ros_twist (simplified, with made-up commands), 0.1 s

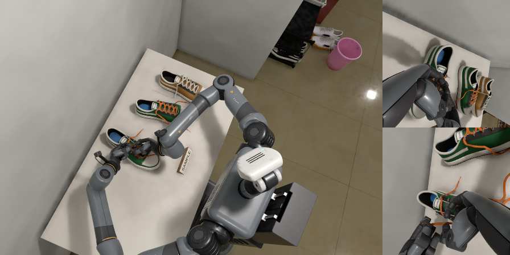R 522 20 133, 66 70 -27, 28 -56 -78, 3, tips 17 32 108, 25 60 109, 6 44 75, -13 40 67. L 538 17 170, -31 -94 -14, -53 5 85, 0, tips 17 -40 109, 24 -51 110, 6 -45 64, -14 -43 56. Base. Camera 238 274 1452, 8 -35 -93, -86 -50 11

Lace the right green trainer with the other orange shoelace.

right_twist: {linear: {x: 0.019, y: 0.020, z: -0.005}, angular: {x: 0.00, y: 0.00, z: 0.00}}
right_gripper: {position: 0.004}
right_thumb: {thumb_x: 0.000, thumb_y: 0.000, thumb_z: 0.000}
right_index: {index_x: 0.000, index_y: 0.000, index_z: 0.000}
right_middle: {middle_x: 0.000, middle_y: 0.000, middle_z: 0.000}
right_ring: {ring_x: 0.000, ring_y: 0.000, ring_z: 0.000}
left_twist: {linear: {x: 0.000, y: 0.000, z: 0.000}, angular: {x: 0.00, y: 0.00, z: 0.00}}
left_gripper: {position: 0.000}
left_thumb: {thumb_x: 0.000, thumb_y: 0.000, thumb_z: 0.000}
left_index: {index_x: 0.000, index_y: 0.000, index_z: 0.000}
left_middle: {middle_x: 0.000, middle_y: 0.000, middle_z: 0.000}
left_ring: {ring_x: 0.000, ring_y: 0.000, ring_z: 0.000}
cmd_vel: {linear: {x: 0.000, y: 0.000}, angular: {z: 0.00}}
